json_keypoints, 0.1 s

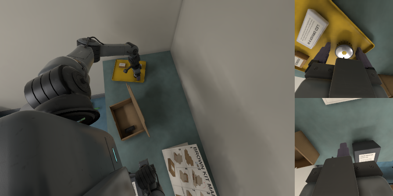R 126 -60 932, 0 0 -100, -10 -99 0, 0. L 323 600 819, 0 0 -100, 2 -100 0, 81. Base. Head 66 69. Camera 183 51 1702, 15 33 -93, 91 -41 0
{"right": {"points": [125.1, -60.5, 1051.9, 126.7, -50.3, 931.9, 124.6, -70.2, 931.9]}, "left": {"points": [323.2, 599.9, 939.3, 323.9, 549.6, 819.2, 322.3, 650.2, 819.3]}, "base": [0.0, 0.0, 0.000], "head": [1.153, 1.200]}

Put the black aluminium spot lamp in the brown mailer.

{"right": {"points": [125.0, -60.5, 1051.9, 126.7, -50.1, 932.0, 124.6, -70.3, 931.9]}, "left": {"points": [323.4, 599.8, 939.3, 324.1, 551.0, 819.3, 322.5, 648.6, 819.3]}, "base": [-0.1, 0.0, 0.000], "head": [1.151, 1.200]}
